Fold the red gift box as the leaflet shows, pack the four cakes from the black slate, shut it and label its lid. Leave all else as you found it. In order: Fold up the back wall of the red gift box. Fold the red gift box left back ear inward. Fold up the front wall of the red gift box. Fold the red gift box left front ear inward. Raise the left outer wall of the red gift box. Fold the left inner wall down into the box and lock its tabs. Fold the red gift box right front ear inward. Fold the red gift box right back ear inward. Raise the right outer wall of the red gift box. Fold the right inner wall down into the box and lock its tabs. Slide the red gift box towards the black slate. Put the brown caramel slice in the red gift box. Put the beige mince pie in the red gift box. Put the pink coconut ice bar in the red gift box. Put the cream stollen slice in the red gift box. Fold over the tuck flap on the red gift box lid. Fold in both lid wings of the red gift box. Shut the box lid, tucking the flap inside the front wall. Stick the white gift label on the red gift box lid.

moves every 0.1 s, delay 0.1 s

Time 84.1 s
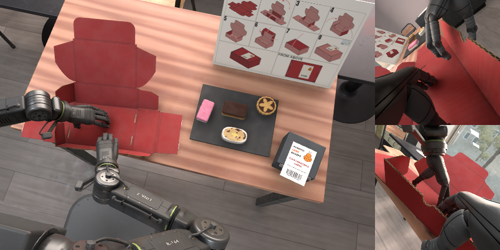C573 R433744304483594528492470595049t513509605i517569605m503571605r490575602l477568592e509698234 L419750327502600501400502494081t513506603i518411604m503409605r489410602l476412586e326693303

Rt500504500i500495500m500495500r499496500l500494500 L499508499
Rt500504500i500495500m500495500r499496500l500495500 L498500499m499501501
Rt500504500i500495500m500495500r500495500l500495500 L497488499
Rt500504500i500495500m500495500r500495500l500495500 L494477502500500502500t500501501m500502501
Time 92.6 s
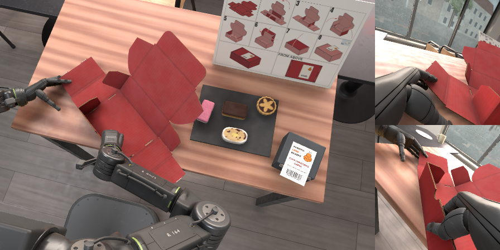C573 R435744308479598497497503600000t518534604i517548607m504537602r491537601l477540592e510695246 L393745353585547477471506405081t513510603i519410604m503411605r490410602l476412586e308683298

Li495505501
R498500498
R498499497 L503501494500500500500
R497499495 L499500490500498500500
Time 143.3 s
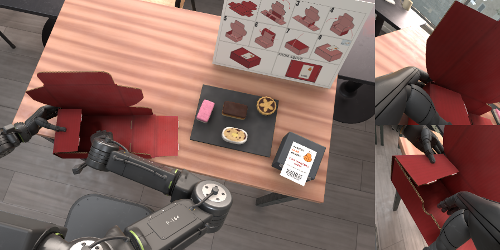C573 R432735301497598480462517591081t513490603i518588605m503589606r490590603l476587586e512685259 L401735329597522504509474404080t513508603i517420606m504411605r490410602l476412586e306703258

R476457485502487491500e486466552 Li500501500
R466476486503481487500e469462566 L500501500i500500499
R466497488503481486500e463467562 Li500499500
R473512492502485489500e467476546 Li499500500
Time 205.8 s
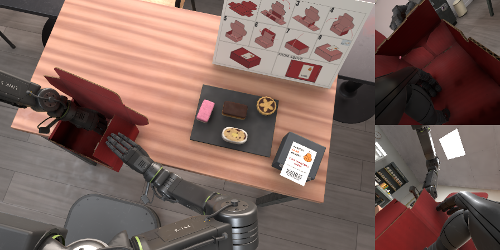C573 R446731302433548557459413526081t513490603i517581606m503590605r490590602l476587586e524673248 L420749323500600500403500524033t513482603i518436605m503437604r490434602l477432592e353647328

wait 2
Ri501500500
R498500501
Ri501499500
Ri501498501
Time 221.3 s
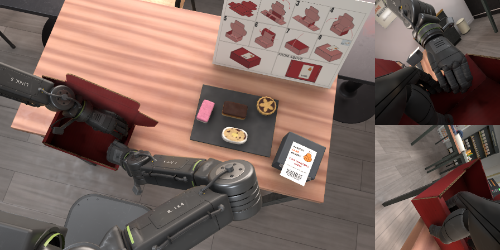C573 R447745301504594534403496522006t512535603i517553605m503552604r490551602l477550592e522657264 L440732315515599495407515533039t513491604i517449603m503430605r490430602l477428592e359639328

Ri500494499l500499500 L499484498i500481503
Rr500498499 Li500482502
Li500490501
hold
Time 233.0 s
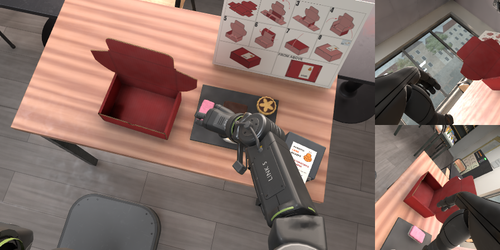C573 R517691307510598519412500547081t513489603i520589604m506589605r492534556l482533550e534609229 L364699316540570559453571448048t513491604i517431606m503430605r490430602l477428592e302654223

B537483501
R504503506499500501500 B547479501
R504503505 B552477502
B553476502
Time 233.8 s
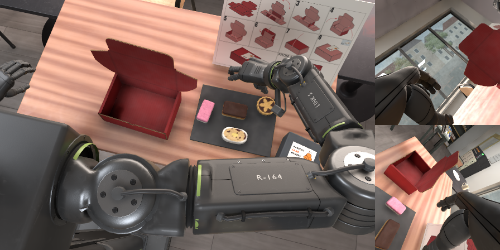C573 R542692341509598518411500546081t513489603i520589604m506589605r492534556l482533550e559609263 L389700350539570559453571447048t513491604i517431606m503430605r490430602l477428592e327653255

hold
hold
hold
L498499498500500500500
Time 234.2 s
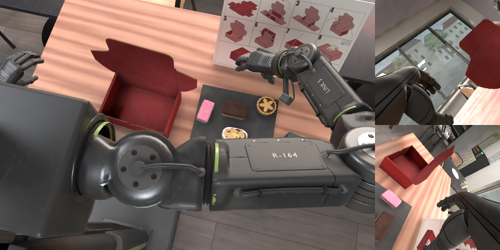C573 R544691344509598519411500546081t513489603i520589604m506589605r492534556l482533550e561609265 L391699352540570559453571447048t513491604i517431606m503430605r490430602l477428592e328653257

hold
hold
hold
hold
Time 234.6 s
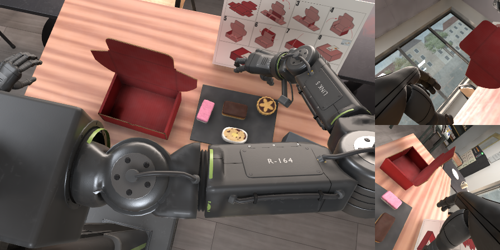C573 R544692344509598519411500546081t513489603i520589604m506589605r492534556l482533550e561609265 L391699352539570559453571447048t513491604i517431606m503430605r490430602l477428592e328653257

hold
hold
hold
L500500500
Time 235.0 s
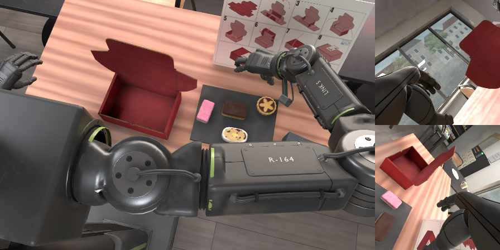C573 R544691344509598519411500546081t513489603i520589604m506589605r492534556l482533550e561609265 L391699352539570559453571447048t513491604i517431606m503430605r490430602l477428592e328653257

hold
R499502499500502501500t500503501i500495501m500497500
R497516497499509505500t500508501i500493501m500491500
R495531494497519510500t500511501i500493501m500489500
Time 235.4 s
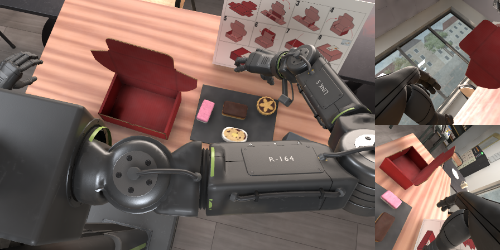C573 R544692344509598519412499547081t513490604i520586605m506588605r492534556l482533550e561609266 L391699352539570559453571447048t513491604i517431606m503430605r490430602l477428592e328653257

R494540493496528513500t500507500i500495500m500494500
R495541494494534514500t500503500i500498500m500499500
R496537495494537512500t500511501i500493500m500494500r500500499l501500499
R496534495493538509500t500501500i500498500m500498500r500499500l501500500
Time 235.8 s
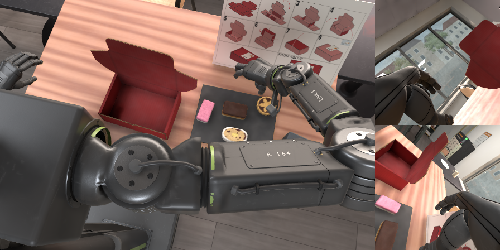C573 R542705342499599512431491572068t513499604i520580605m506580605r492534556l482533550e560614268 L391699352539570559453571447048t513491604i517431606m503430605r490430602l477428592e328653257

R496531495493539506500m500499500
R495529495493539504500
R495528495494539502500
R495529495494539500500r500501500
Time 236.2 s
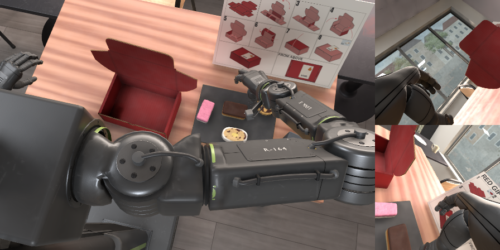C573 R540715341495600505470494595065t513501604i520578605m506578605r492533556l483533550e560617271 L391699352539570559453571447048t513491604i517431606m503430605r490430602l477428592e328653257

R495531494495539498500
R494534494496538497500
R493539493497530497500
R493541494499520497500
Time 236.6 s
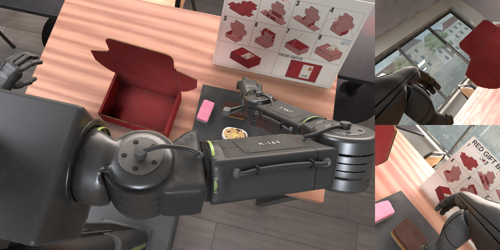C573 R539726339498600501514500599065t513500604i520578605m506578605r492534556l483533550e558624276 L391699352539570559453571447048t513491604i517431606m503430605r490430602l477428592e328653257

R495531495e490523516
R497517497e494512510
Re498504505
hold
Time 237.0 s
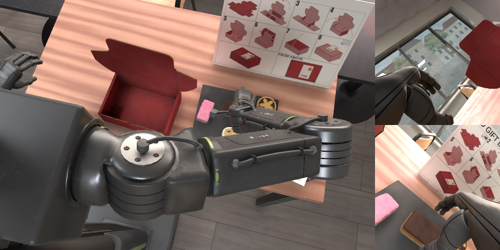C573 R538736338500600500526500597065t513500604i520578605m506578605r492534556l483533550e555630280 L391699352539570559453571447048t513491604i517431606m503430605r490430602l477428592e328653257

R499500499500500500500
hold
R500504500t500506500i500496500m500495500
R500513502499498500500
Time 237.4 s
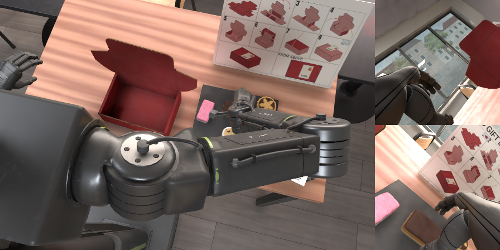C573 R538736338500600500526500597065t513500604i520578605m506578605r492534556l483533550e555631280 L391699352539570559453571447048t513491604i517431606m503430605r490430602l477428592e328654257

R500522503t500506500i500496500m500495500
R500527502t500506500i500496500m500495500
R499525501t500505500i500496500m500495500
R499518500t500505500i500496500m500495500
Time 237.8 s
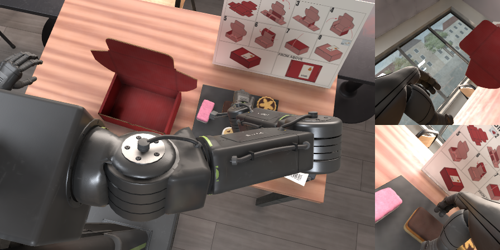C573 R538743339500600499524501597052t513508604i520573605m505572605r492534556l483533550e552636283 L391699352539570559453571447048t513491604i517431606m503430605r490430602l477428592e328654257

R499511499t500505500i500495500m500495500
Ri500495500m500501500
Rt500499500i500495500
Rt500503500i500499500m500498500
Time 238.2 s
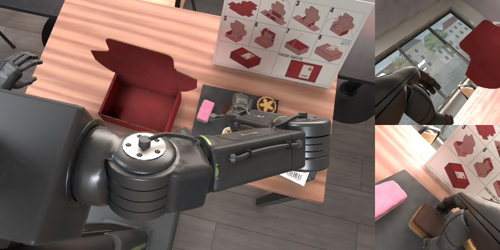C573 R538747339500600499524501597046t513511604i520569605m506570605r492534556l483533550e551639283 L391699352539570559453571447048t513491604i517431606m503430605r490430602l477428592e328654257

Rt500508500i499497500m500495500r500500498l500500498
Rt500510499m500494499
Rt500510499i499495499r500500497
Rm500495499l501500498
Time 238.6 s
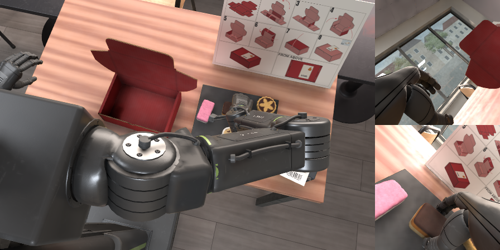C573 R538747339500600499524501597043t513513604i520568605m506568605r492534554l482533548e551639283 L391699352539570559453571447048t513491604i517431606m503430605r490430602l477428592e328654257

R500500500m500495499r500500498
Ri500496500r500500498l501500498
Rr500500498l500500498
Rt501509499i500496500m500495500r500500498l500500498
hold
Ri500496500r499500498l500500498
R500496499
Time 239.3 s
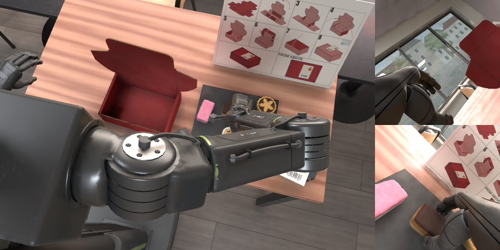C573 R538747339500600499524501597039t513514604i520565605m506566605r492534550l483533545e551639283 L391699352539570559453571447048t513491604i517431606m503430605r490430602l477428592e328654257

R500488499
R500479500t500509499i500495500m499495499r500501498l500501499
R500471500e510478495
R491468496500496500500e511476493
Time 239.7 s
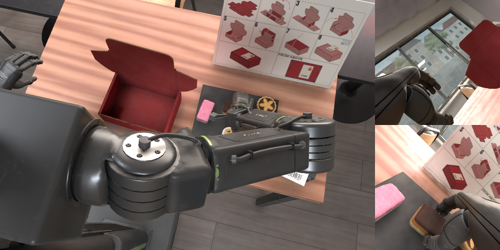C573 R538742339500600499524501597037t513515604i520565606m505565605r492534548l482534543e553635282 L391699352539570559453571447048t513491604i517431606m503430605r490430602l477428592e328654257

R476469490501489499500e510479490
R462474483501480499500e508484488
R455479479501471499500
R453482478501464499500
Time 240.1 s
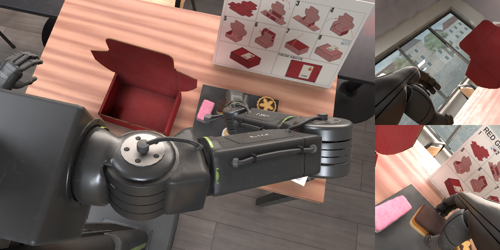C573 R528733335501600500506500600036t513516604i520564606m505565605r492535547l482534543e556629279 L391699352539570559453571447048t513491604i517431606m503430605r490430602l477428592e328653257

R454484478501461499500
R456484481501459499500
R458485484501459498500e502493499
R459485489501459498500e501491508
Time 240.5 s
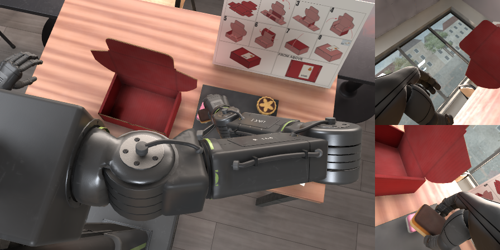C573 R513728328503600502462499592036t513516604i520564606m505564605r492534547l482534543e557625277 L391699352539570559453571447048t513491604i517431606m503430605r490430602l477428592e328653257

R457484494501459499500e498491520
R454484502501459499500e493487539
R451485510501459499500
R449488519500461499500
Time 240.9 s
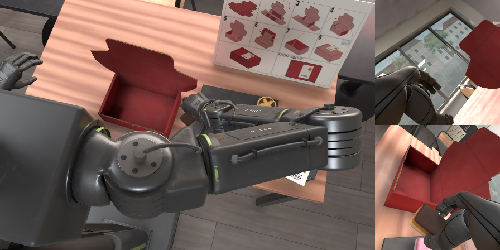C573 R499723328503600505424499566036t513516604i520564606m505564605r492535547l482534543e556622287 L391699352539570559453571447048t513491604i517431606m503430605r490430602l477428592e328653257

R448492527500464498500 L499500500
R449498532500473498500t501510499i499495499m500494499r500501499l500501500
R453504532500484499500
R463506525
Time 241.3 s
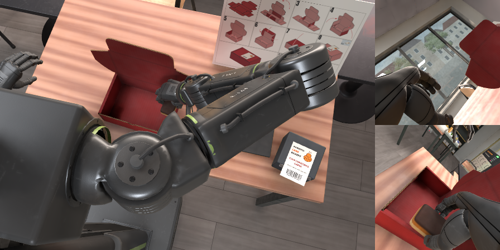C573 R482722338503600506407501537035t513516605i520564606m505564605r492535547l482534543e544619311 L391700353539570559453571447048t513491604i517431606m503430605r490430602l477428592e328653257

R478505514
hold
hold
hold
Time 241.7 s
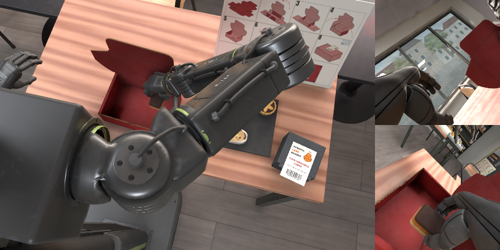C573 R476723342502600506406500535035t513516605i519563605m505563605r492535547l482535543e539620316 L391699352539570559453571447048t513491604i517431606m503430605r490430602l477428592e328653257

R500499500
R500501500
R500514499
R500528498
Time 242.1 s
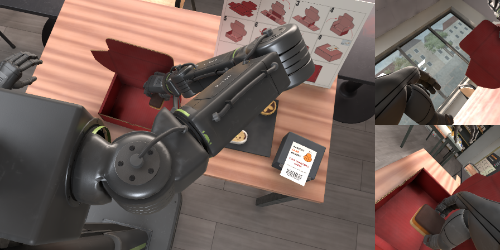C573 R476724342502600506406500535035t513516605i519563605m505563605r492535547l482535543e539622316 L391699352539570559453571447048t513491604i517431606m503430605r490430602l477428592e328653257

R500539498t499509498r500501500
R501543498
R501542499
R500539498
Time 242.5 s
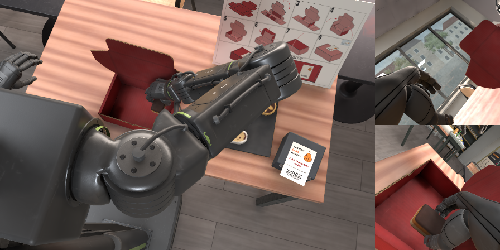C573 R477738342502600505406500535035t512516605i519563605m505563605r492536547l482535543e536634313 L391699352539570559453571447048t513491604i517431606m503430605r490430602l477428592e328653257

R500533498501500500500
R500525498
R500515499
R500507499
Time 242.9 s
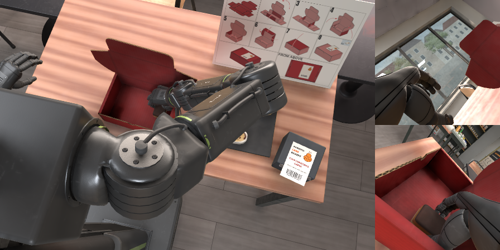C573 R477748342502600506406500535035t512516604i519563605m505563605r492536547l482535543e533643311 L391699352539570559453571447048t513491604i517431606m503430605r490430602l477428592e328653257

hold
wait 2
Rt501505499i500498499m500497499
Rt499500500i500500501m500499500
R500499499t500499500i500501500m500501500
